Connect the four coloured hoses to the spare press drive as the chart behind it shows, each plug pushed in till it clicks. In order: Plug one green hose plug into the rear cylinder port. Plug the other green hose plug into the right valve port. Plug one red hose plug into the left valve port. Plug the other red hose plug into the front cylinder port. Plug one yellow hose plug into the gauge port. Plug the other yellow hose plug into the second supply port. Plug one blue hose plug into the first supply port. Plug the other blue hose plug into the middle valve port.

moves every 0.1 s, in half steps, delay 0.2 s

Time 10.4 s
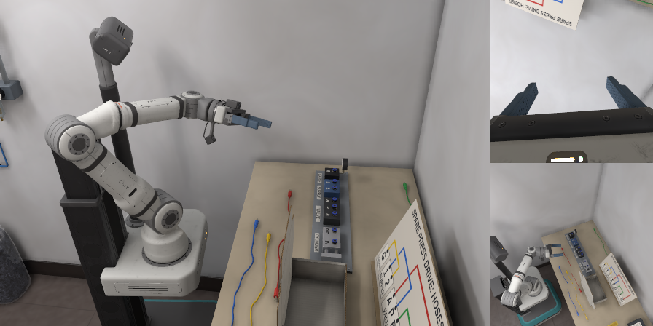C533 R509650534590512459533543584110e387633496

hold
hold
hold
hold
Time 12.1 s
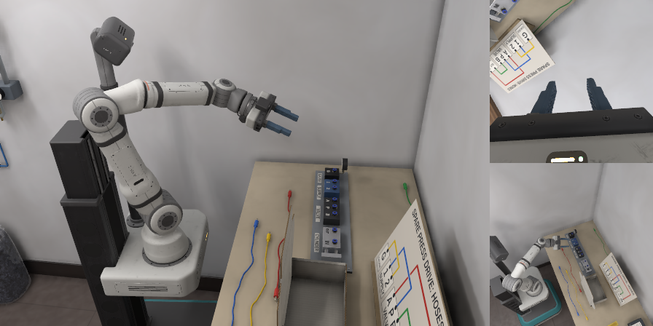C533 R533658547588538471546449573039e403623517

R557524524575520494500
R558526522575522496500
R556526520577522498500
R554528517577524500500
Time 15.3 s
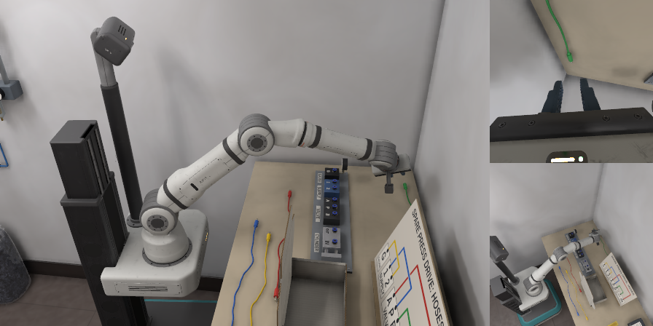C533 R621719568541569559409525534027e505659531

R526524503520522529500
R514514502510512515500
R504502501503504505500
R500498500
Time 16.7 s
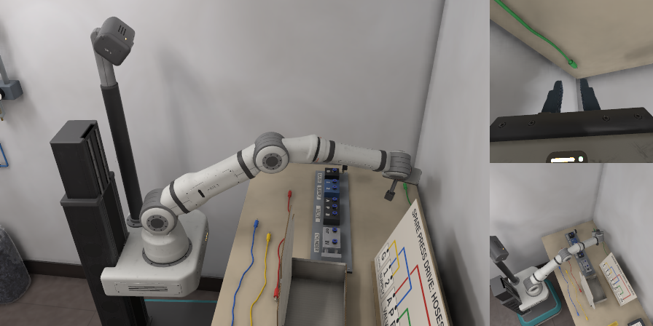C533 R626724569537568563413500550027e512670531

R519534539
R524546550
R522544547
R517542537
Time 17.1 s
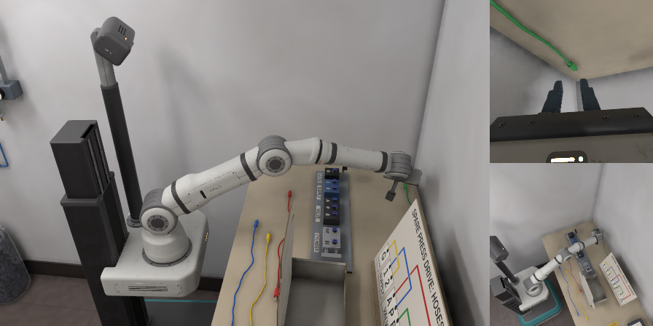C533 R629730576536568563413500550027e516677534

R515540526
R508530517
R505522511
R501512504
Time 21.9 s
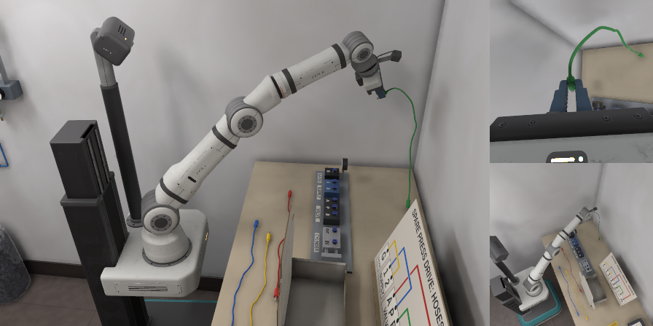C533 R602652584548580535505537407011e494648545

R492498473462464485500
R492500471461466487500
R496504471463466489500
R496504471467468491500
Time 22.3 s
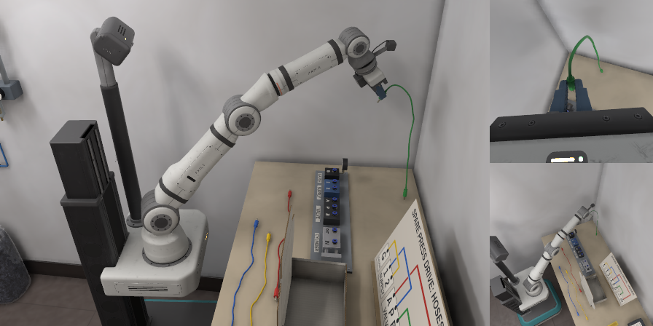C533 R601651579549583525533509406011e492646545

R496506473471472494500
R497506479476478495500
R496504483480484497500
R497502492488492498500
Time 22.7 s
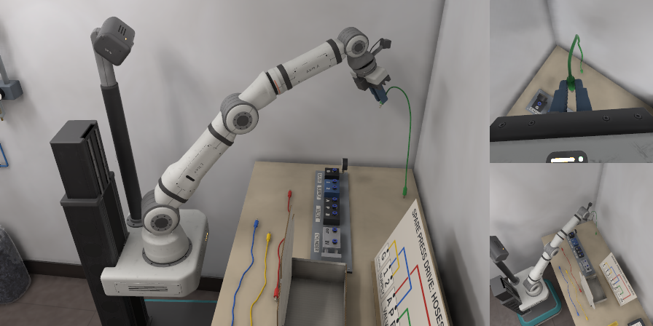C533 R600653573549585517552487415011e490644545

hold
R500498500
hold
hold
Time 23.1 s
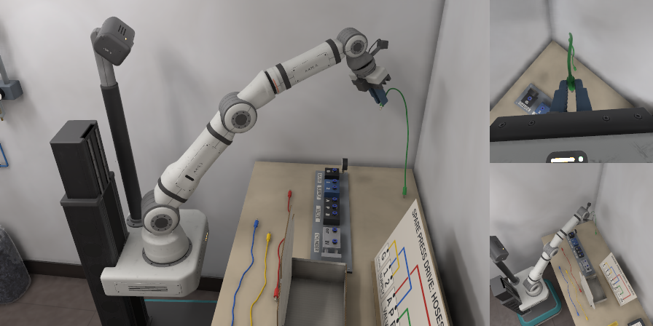C533 R599653572550586514555482418011e490644545

hold
R498498500500498500500
R500500500
R500506500e500508500
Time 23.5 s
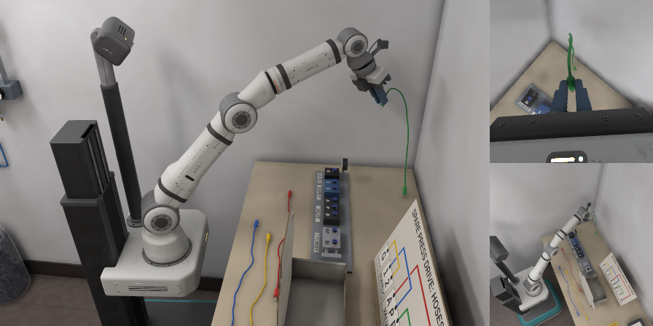C533 R600653572549586514555482419011e490644545

R500520500e500522500
R500536500e498534500
R500548500e492534499
R498552500e490532497
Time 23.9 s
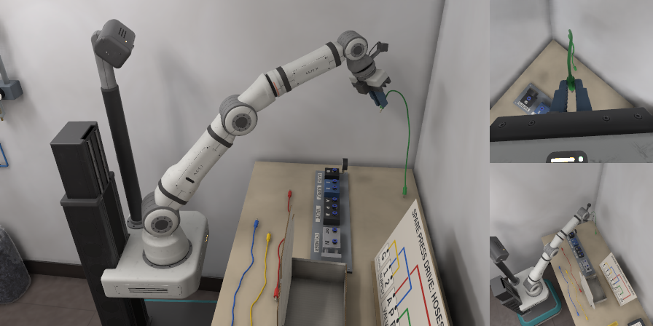C533 R600657572549586515555482419011e490648545

R498546500e494538499
R500542500e500542500
R500538500e502542500
R498538500e502542500
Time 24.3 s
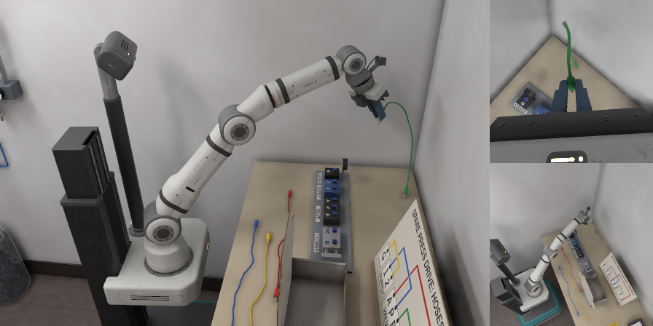C533 R600668572549586515555482419011e488656544

R498540500e500544500
R500538500e504548501
R500528500e512550502
R500514500e508532501
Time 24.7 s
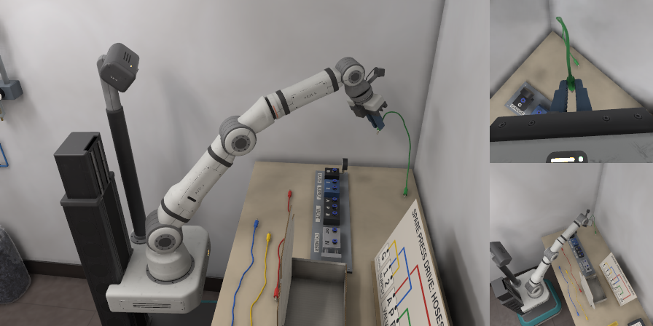C533 R600676572549586515555482419011e489665544

Re502508500
hold
hold
hold
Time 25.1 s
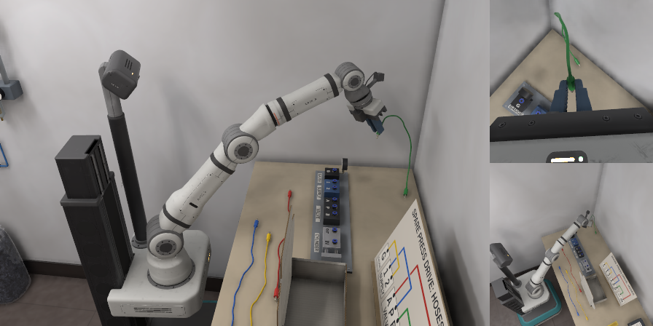C533 R599678572549586515555482419011e490669545

hold
hold
hold
R495506489502510498500
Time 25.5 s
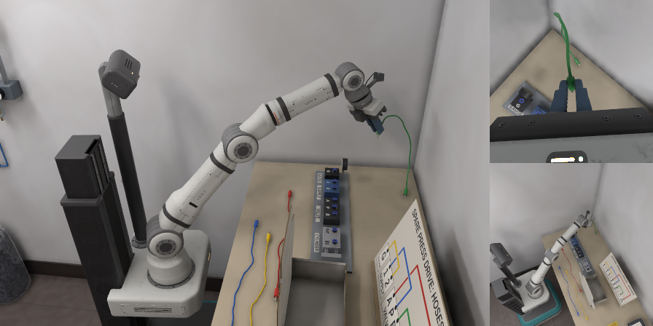C533 R600678572549586515555482419011e490669545

R489512476506522497500
R481516463507530495500
R478520457507536495500
R473526450507542493500
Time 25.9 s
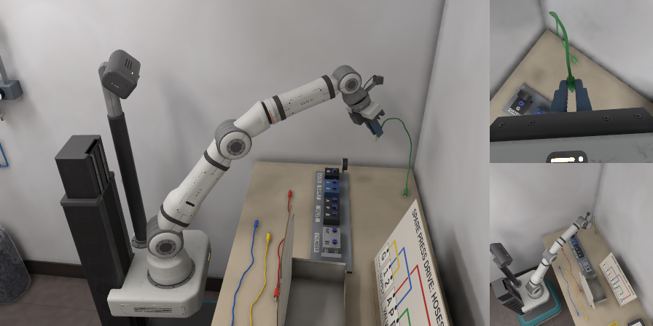C533 R598680567553584511543484411011e481663542

R470530441509546491500
R464534435510548487500
R459538430508552485500
R451540427508552485500
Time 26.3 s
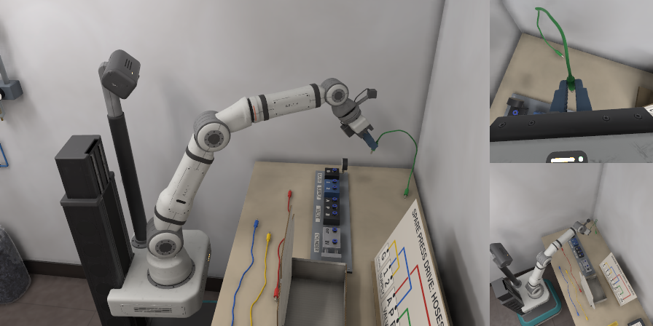C533 R592687555560580497511489401011e466654538

R445544426506552483500
R438550423505548480500
R427554426503544478500
R421554431499534476500
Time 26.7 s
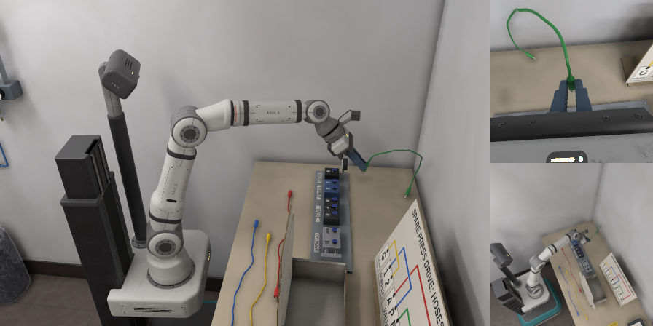C533 R580696539566572477473494404011e451648535

R418554438495522477500
R420550447495514479500
R432546454494512483500
R451544461494510485500
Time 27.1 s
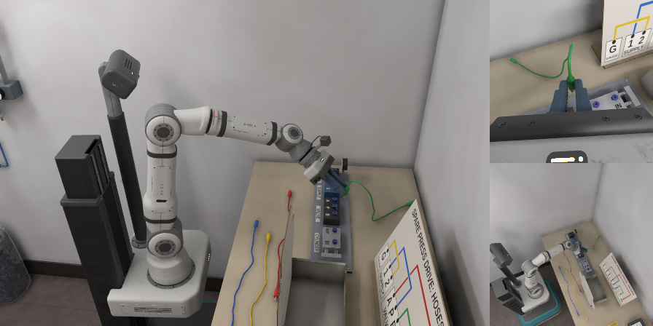C533 R564707526572559464456499410011e434645532

R470542466494506487500
R494538473495504489500
R511530481497502494500
R514518490
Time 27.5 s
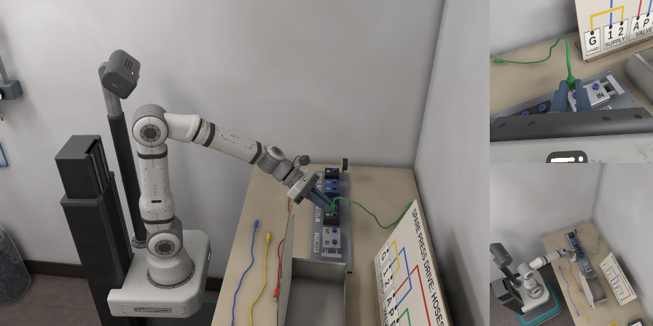C533 R557716518576550458451500413011e430645531

hold
R500498500500500498500
hold
hold
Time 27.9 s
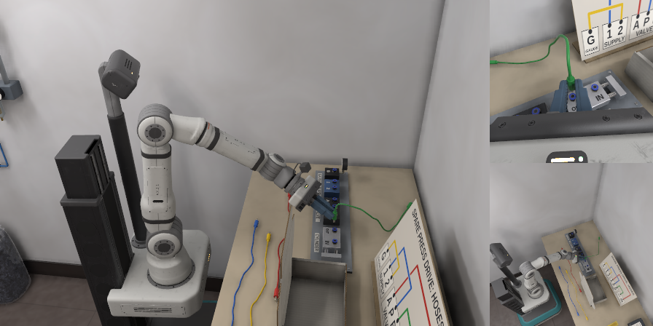C533 R558718517576548457451500413011e433645531

hold
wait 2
R500500498
hold
hold
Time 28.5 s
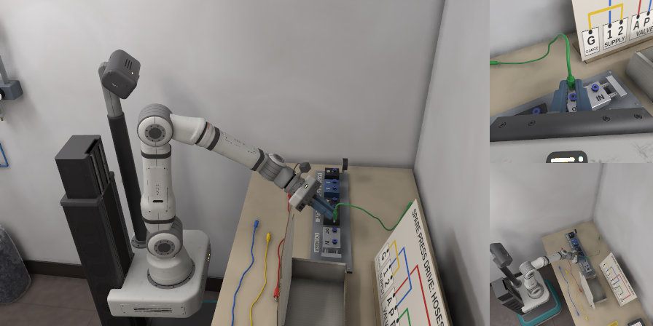C533 R558718517577548457451501413011e433645531

hold
R502508500
R502514500
R502518500498500502500
R500518500
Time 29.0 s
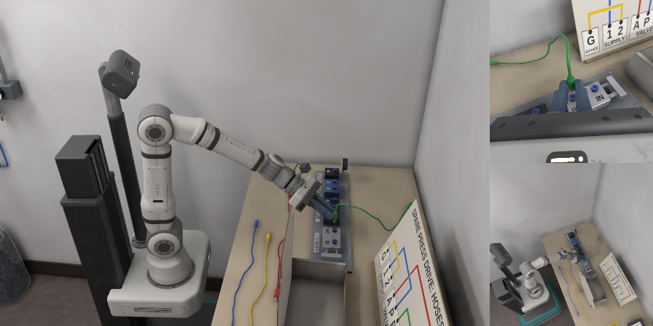C533 R559719517577548457451501413011e434645531

R502518500
R502518500
R500516500
R500516500
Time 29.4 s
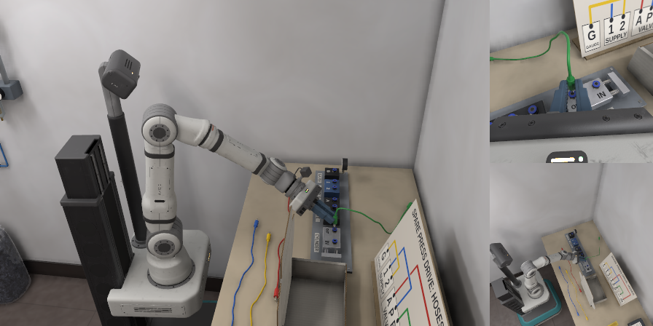C533 R559723517576548457451499413011e437645532

R500514500
R500512500
R500512500
hold
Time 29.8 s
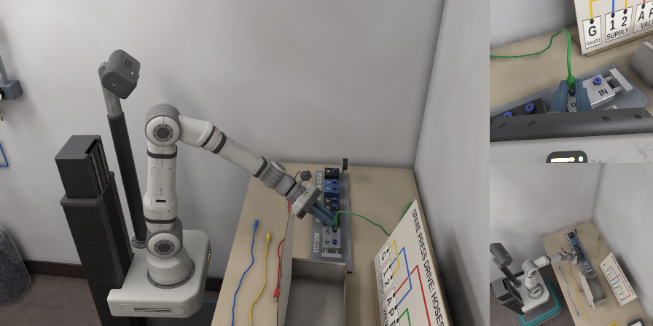C533 R559726517577548457451500413011e438645532

R500510500
hold
R500510500
R500516500501500504500
R502524500
R502530500503500506500
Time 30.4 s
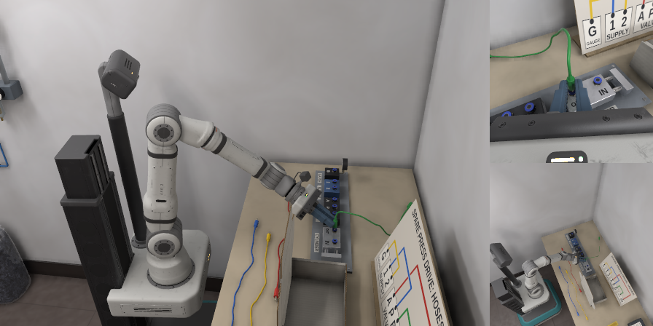C533 R559726517577547456451500413011e439645532

R502534500
R502538500505500509500
R502542500
R502544498506498513500
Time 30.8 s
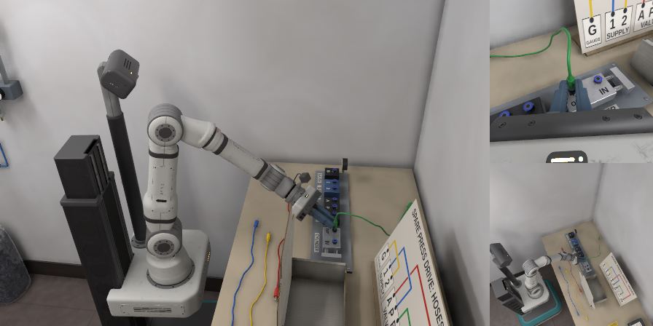C533 R559727517577546456451500413011e440645532

hold
R502536500
R502534500
R502526500503500508500
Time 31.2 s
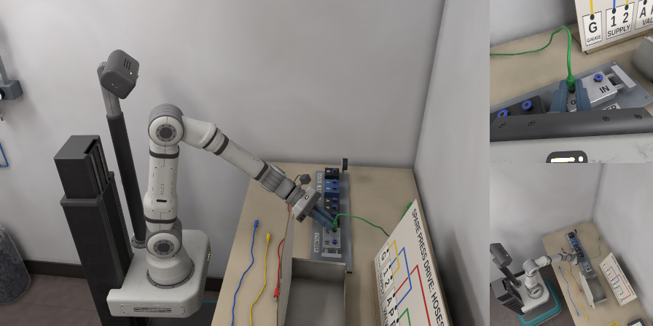C533 R559728517577547457451500413011e441646532

R500514500503500506500
R500502500501500504500
R500494500
R500492500
hold
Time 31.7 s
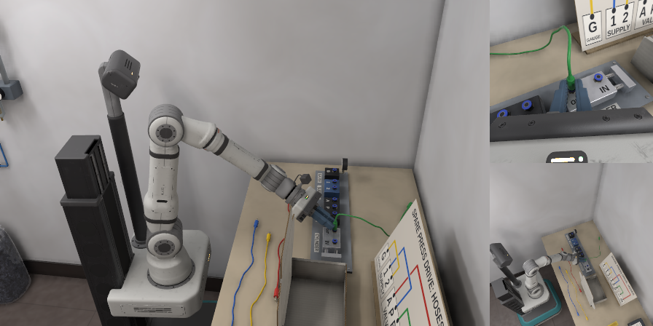C533 R559728517576548457451499413011e440646532

hold
R500492500498500498511
hold
hold
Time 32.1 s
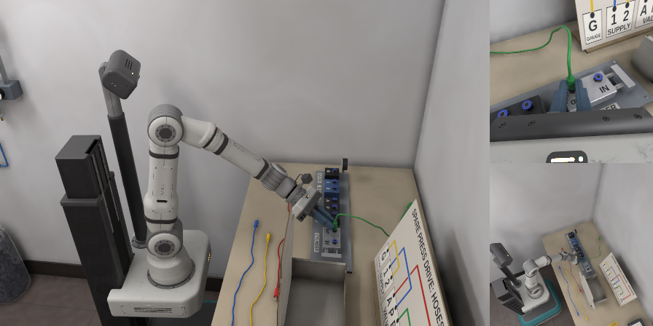C533 R559728517576549457451499413014e439646532

hold
R495500503
R478492513502500502500
R458484525505500507500
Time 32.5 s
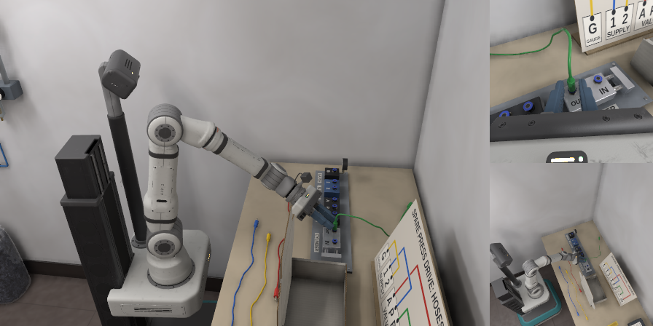C533 R559727517576548457451499413022e439645532

R446468529510500517500
R447458533517500526500
R468446542529500526500
R493440554537502521505
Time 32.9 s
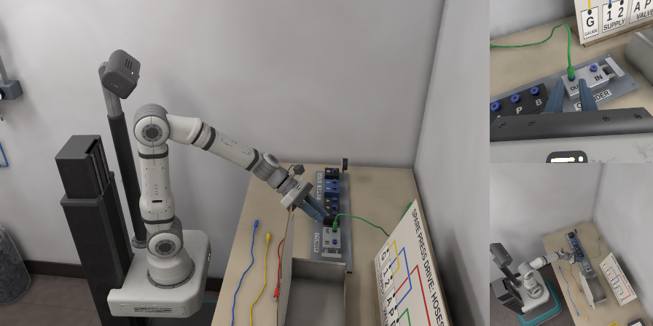C533 R549721523570560460451499413022e426644530

R527440568545506508500
R556444580553508495500
R572454576556512489500
R576462565556516489500
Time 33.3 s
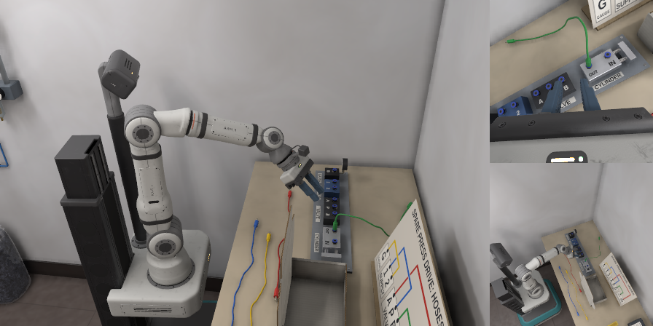C533 R553709537564574480447524418027e426644530

R576478549555518493500
R576492535555520495500
R575502524555520499500
R573510516554520503500
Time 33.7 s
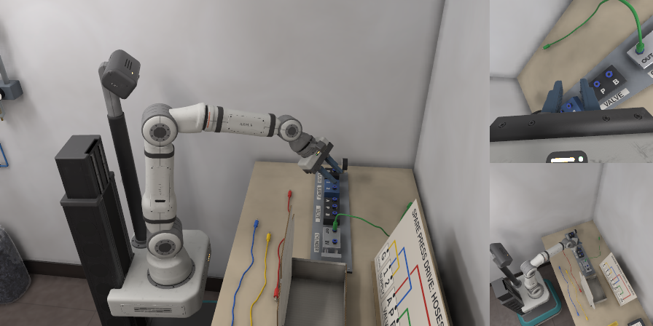C533 R569704548567575502440555442027e439645532

R571516510554522507500
R570520505553522509500
R570524502553522513500
R569528497552522517500
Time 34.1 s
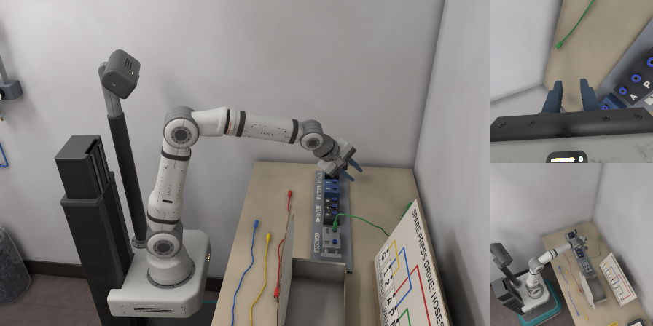C533 R584707551565573521430568477027e455649532

R569530495550522519500
R570530493549522523500
R568532491547522527500
R568532491545520528500
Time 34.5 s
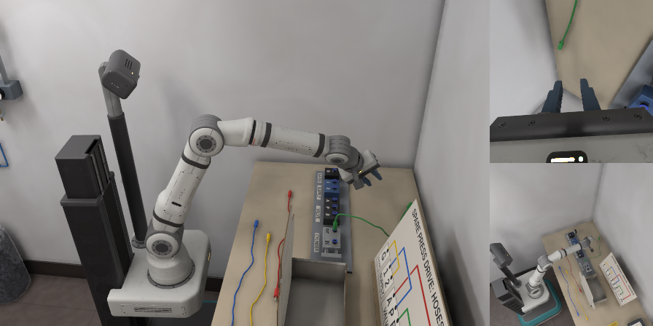C533 R599713550558572538420558514027e473656529

R566532493542520530500
R564530491540520532500
R557528494536518533500
R551524493530514530500
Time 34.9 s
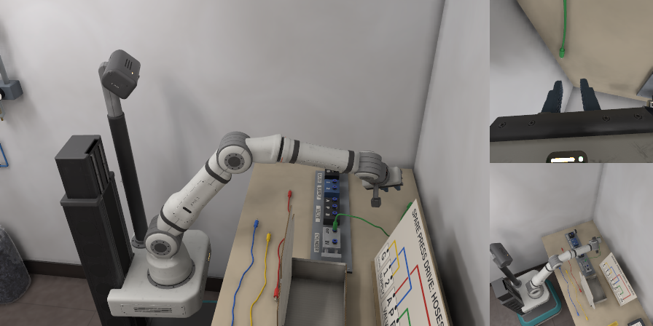C533 R613720549549570552414530541027e492670525

R543520494525512526500
R535516495519510523500
R521510497512506514500
hold
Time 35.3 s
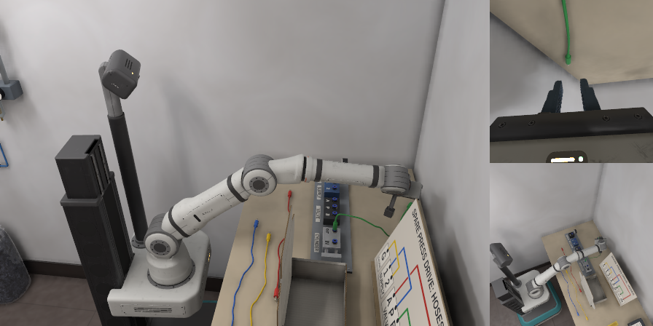C533 R623724547539569561415503552027e507687521

hold
R500498500
hold
R502500502
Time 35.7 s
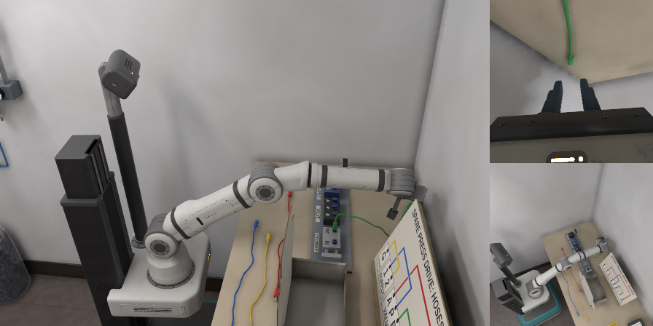C533 R624725547539568562415500553027e509690520

R505514511500504500500
R513534522500506500500
R516546528500508500500
R516550528500506500500
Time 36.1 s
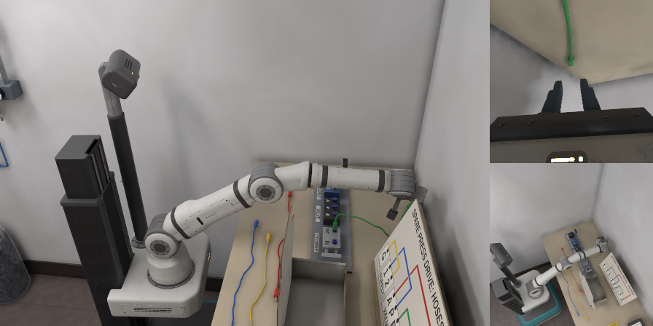C533 R625728549540568562416500555027e509690522

R513542524498504500500
R512538516498504500500
R509530511
R505522509
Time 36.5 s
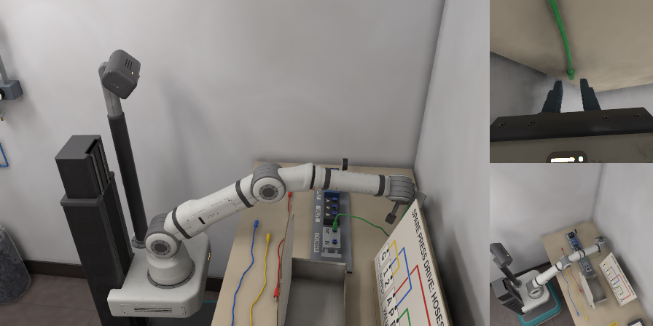C533 R628738554542568559419500558027e511692525

R501512504
hold
hold
R500502502500500500473
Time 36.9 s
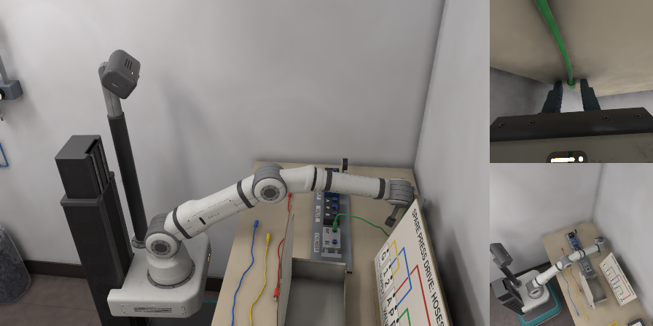C533 R629741555543568559419500558027e511693525

hold
hold
R500502500
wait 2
R500494498
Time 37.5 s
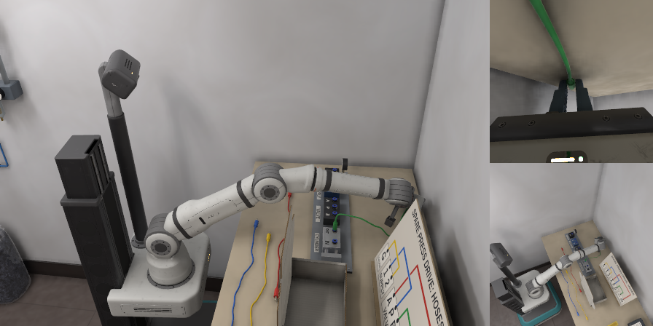C533 R629741556543568560419500558012e511693525

R499474496496498497500
R493450493491494491500
R485432492486490484500
R475432493481486477500
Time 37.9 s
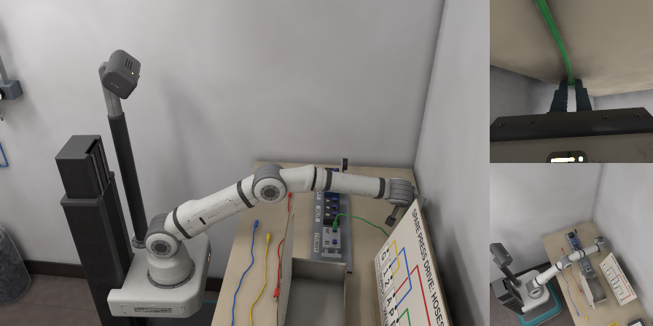C533 R629737555543569559418502557011e510691525

R458444494474482472500
R446456497468478467500
R440464498462476467500
R436468497460476466500
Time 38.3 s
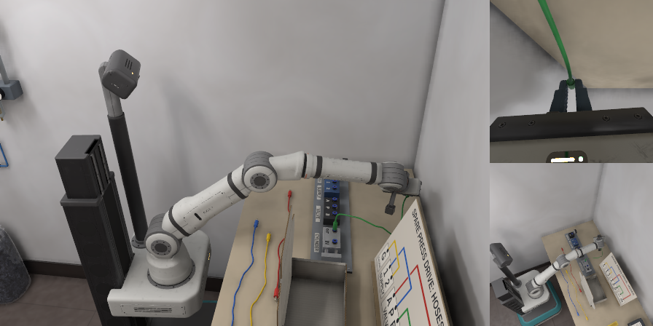C533 R622725554549569553415526545011e498676527

R434468499458474468500
R434470499456474470500
R436472497453474473500
R434474495453474475500
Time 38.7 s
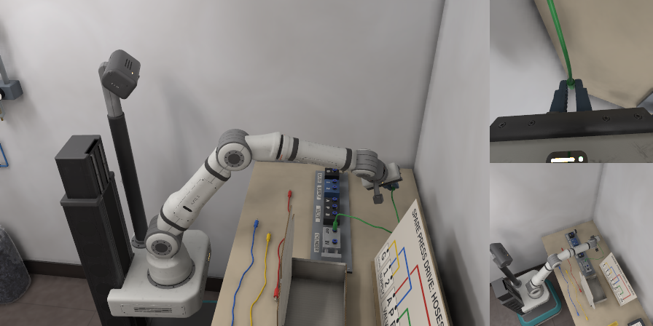C533 R608718553558569542420557517011e480661530

R434478493453474477500
R435482489450474479500
R437486487450472483500
R435490485450472485500
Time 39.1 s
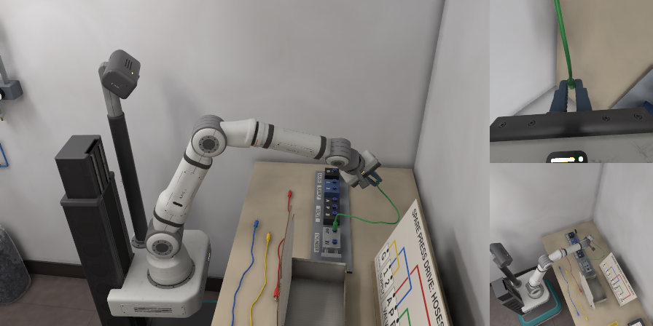C533 R594713552565570530432571480011e463652531

R436496481449474487500
R436500479449474489500
R436506477448472493500
R435512473448472495500
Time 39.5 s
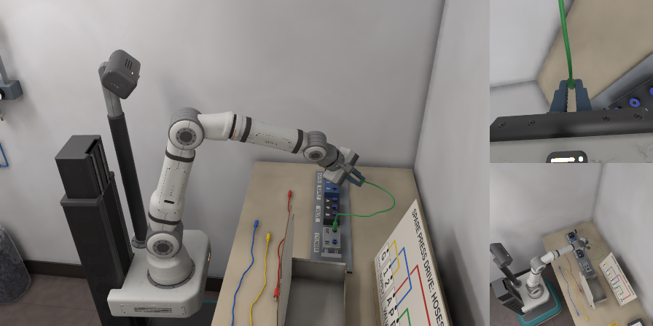C533 R581711548568571516448563442011e449647532

R435514471448472497500
R439516472449474501500
R443514472453476504500
R455516476457478502500
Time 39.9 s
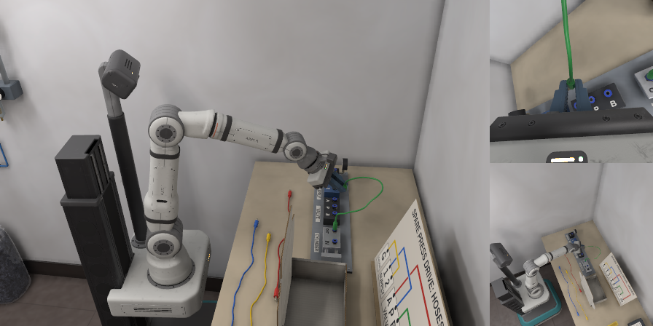C533 R567714542569572503466536413011e436645531

R475520478465480503500
R496526483473484504500
R516528488479490503500
R523524493488494502500
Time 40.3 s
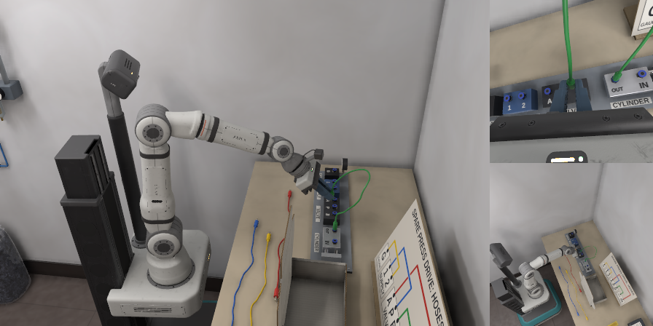C533 R559718537568573493480508402011e433645531

R517512496
R504502499
hold
hold
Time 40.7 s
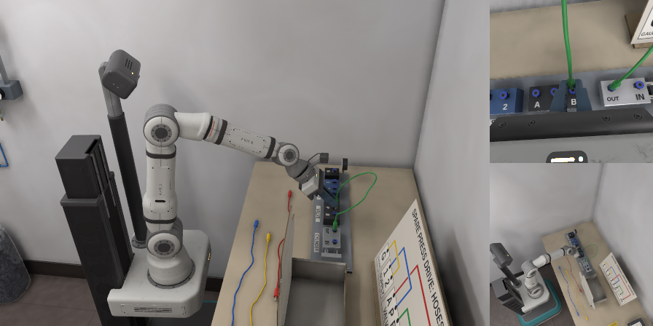C533 R563722536567573490484500401011e437645531

hold
hold
R498506500
R498512500498500498500
